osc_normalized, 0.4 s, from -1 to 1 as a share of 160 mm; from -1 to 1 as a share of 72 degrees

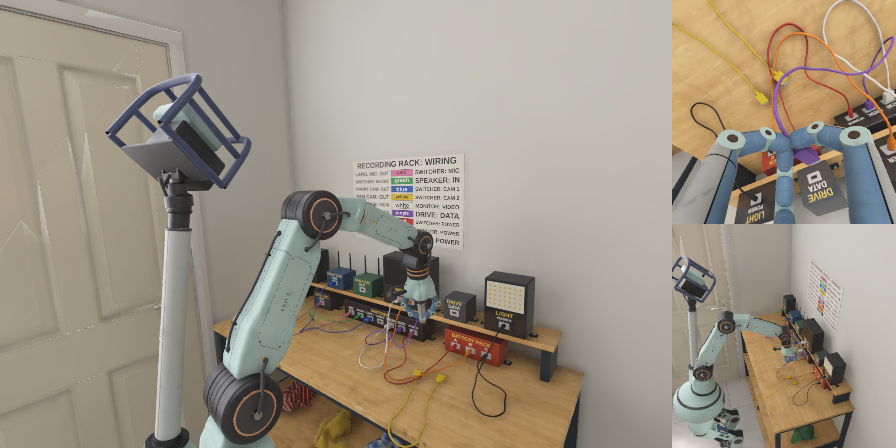R 524 -68 183, 20 3 -98, 83 53 18, 1, tips 0 0 131, 11 8 131, -9 6 130. Base. Camera -325 -543 628, 72 68 -15, 68 -73 -5

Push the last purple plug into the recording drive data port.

[0.444, -0.094, -0.189, -0.015, 0.006, -0.122, 1.00, 0.000, 0.000, 0.000, 0.000, 0.000, 0.000, 0.000, 0.000, 0.000, 0.000, 0.000, 0.000]
